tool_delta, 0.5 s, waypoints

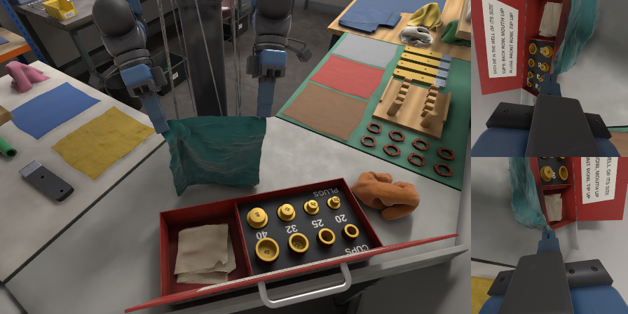R -166 373 397, 32 79 -53, 16 -59 -79, 2. L 57 372 439, -9 79 -61, -16 60 79, 0. Base. Camera 625, -1 77 64, 100 2 0

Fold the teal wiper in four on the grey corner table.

R496454482501501500498 L511547484499500500501 B500500500
